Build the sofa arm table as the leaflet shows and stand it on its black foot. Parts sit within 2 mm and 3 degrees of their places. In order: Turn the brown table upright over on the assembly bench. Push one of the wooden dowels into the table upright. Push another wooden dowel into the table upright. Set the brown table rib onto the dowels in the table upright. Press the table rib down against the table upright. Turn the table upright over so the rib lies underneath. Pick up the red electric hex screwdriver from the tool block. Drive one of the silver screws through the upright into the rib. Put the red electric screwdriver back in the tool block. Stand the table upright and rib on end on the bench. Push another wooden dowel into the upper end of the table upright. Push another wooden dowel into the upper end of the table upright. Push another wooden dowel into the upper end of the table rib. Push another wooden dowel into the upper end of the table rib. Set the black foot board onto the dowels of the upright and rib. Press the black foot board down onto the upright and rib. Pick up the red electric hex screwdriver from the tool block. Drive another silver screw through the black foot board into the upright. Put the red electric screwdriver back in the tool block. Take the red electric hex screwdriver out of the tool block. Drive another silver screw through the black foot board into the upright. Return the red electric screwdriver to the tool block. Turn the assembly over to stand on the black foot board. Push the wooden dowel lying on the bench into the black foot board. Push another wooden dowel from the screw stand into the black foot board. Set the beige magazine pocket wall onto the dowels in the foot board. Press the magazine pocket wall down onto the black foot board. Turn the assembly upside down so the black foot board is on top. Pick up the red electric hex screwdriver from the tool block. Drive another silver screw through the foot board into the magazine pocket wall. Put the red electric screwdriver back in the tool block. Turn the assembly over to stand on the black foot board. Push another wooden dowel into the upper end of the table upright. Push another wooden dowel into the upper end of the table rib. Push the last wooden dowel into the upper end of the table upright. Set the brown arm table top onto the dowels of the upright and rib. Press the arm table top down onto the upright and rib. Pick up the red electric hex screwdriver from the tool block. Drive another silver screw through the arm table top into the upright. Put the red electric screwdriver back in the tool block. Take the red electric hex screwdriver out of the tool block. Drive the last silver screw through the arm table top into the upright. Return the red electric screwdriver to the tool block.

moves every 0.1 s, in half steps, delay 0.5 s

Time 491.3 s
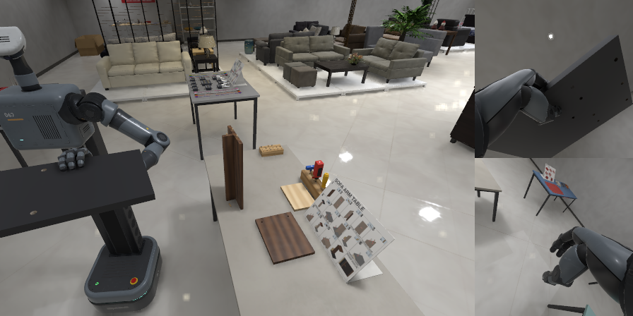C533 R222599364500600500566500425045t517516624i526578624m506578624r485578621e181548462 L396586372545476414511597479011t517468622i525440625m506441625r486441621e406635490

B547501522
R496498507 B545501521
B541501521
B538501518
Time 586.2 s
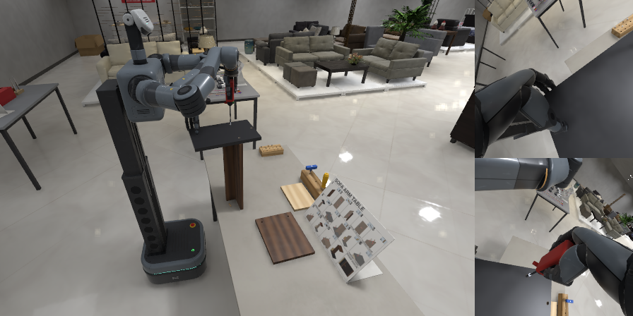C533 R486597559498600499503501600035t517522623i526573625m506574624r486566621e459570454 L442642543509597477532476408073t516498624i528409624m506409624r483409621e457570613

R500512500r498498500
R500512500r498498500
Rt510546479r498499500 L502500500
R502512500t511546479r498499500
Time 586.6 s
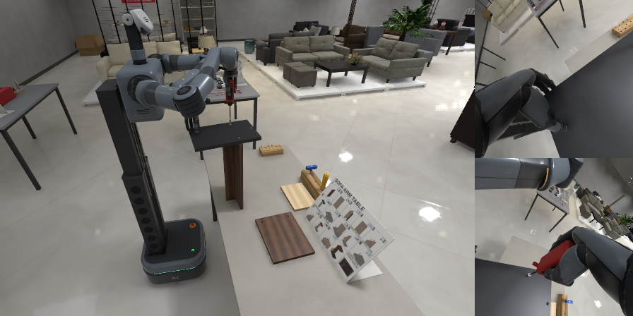C533 R486598559499600499502501600035t515522623i526572625m506574625r486566621e459570454 L442642543509597477532476408073t516498624i528409624m506409624r483409621e457571613

Rr498499500
Ri498471489r498498499
R500512500r498498499
Rt512546479r498497499
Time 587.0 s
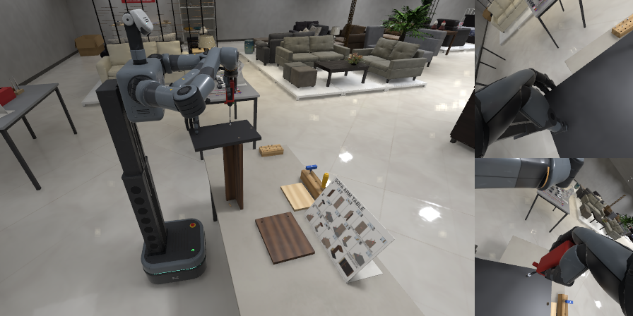C533 R486598559499600499502501600035t514522623i526572625m506574625r486567622e459570454 L442642543509597477532476408073t516498624i528409624m506409624r483409621e457571613

Rr498495499
Rr498495499
R502510500t511547479r498496499
R502510500r498499500
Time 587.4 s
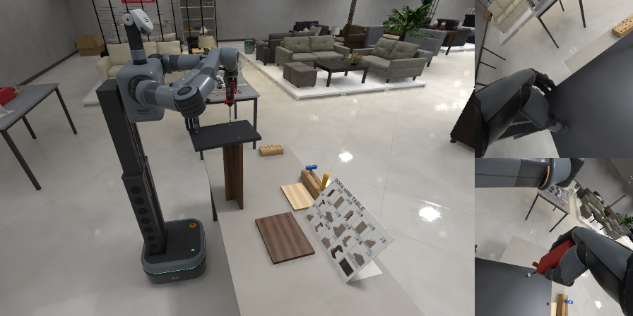C533 R486599559499600499502501600035t514522623i526572624m506574625r486567621e459570454 L442642543509597477532476408073t516498624i528409624m506409624r483409621e457571613

R500510500t511547479r498499500
R500510500r498498500
Rr498498499
R502510500t512547479r498498499
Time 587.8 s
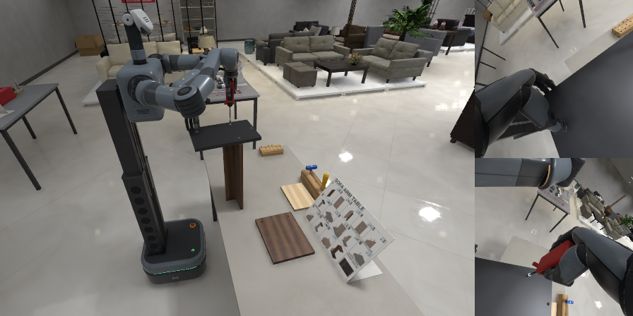C533 R486599559498600499502501600035t515521623i526572624m506574624r486566621e459570454 L442642543509597477532476408073t516498624i528409624m506409624r483409621e457571613

R502510500r498498499
R502510500r498496499
Rr498496499
R500512500r498496499
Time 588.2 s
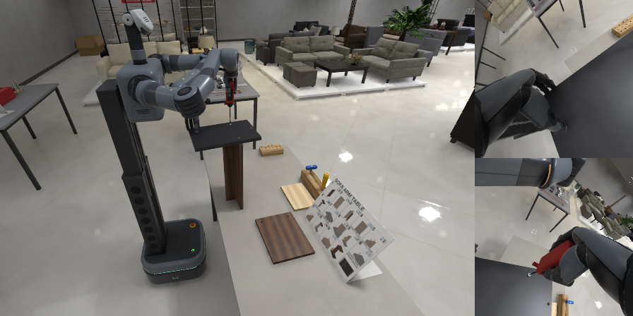C533 R486599559498600499501501600035t515521623i526572624m506574624r486566621e459571454 L442642543509597477532476408073t516498624i528409624m506409624r483409621e457571613

Rr498496499
Rr498497499
Rr498497499
R502512500r498497500
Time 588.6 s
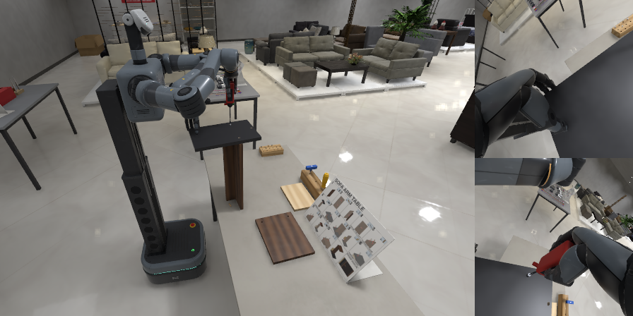C533 R486600559498600499501501600035t515521623i526572624m506574624r486566621e459571454 L442642543509597477532476408073t516498624i528409624m506409624r483409621e457571613

Rt513547478r498497500
Rr498497499
R502512500r498499500
Rr498499500
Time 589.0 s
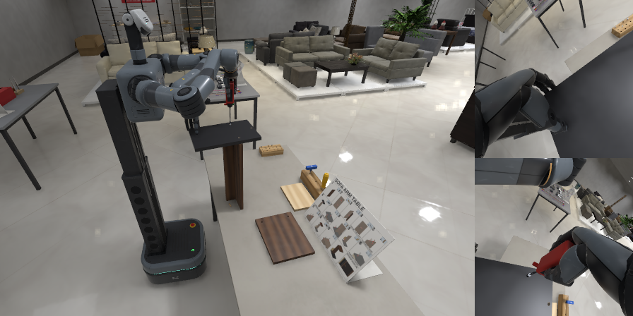C533 R485600559498600499501501600035t515521623i526572624m506574624r486566621e459571454 L442642543509597477532476408073t516498624i528409624m506409624r483409621e457571613

Rr498497500
R502512500r498498499
Rr498499500
R502512500r498500500
